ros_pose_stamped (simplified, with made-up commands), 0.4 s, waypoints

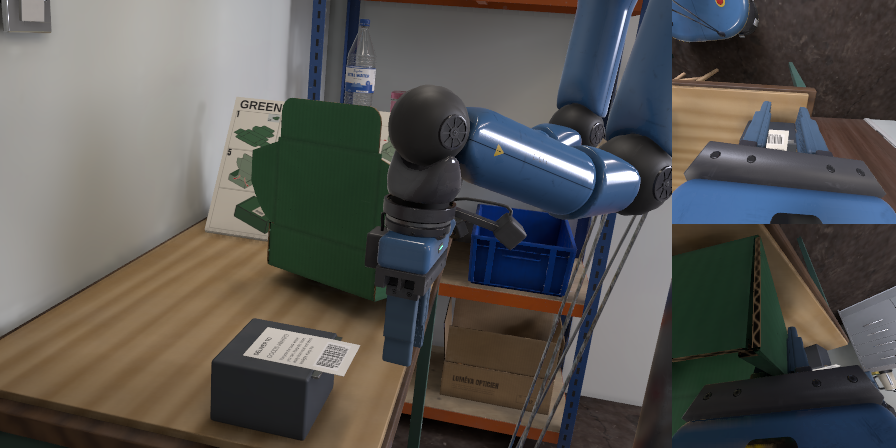R 407 121 75, 32 49 -81, -81 59 4, 13. L 394 447 131, 0 0 -100, 26 97 0, 36. Base. Camera 418 1072 437, 8 -95 -28, -99 -11 7
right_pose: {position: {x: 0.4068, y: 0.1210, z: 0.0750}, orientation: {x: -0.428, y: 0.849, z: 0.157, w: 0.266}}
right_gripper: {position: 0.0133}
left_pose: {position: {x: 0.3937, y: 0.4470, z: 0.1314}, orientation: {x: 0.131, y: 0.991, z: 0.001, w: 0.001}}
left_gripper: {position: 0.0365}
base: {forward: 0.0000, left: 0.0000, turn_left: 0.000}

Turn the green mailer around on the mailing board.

right_pose: {position: {x: 0.4166, y: 0.1196, z: 0.0720}, orientation: {x: -0.405, y: 0.859, z: 0.150, w: 0.273}}
right_gripper: {position: 0.0038}
left_pose: {position: {x: 0.3935, y: 0.4466, z: 0.1315}, orientation: {x: 0.134, y: 0.991, z: 0.002, w: 0.002}}
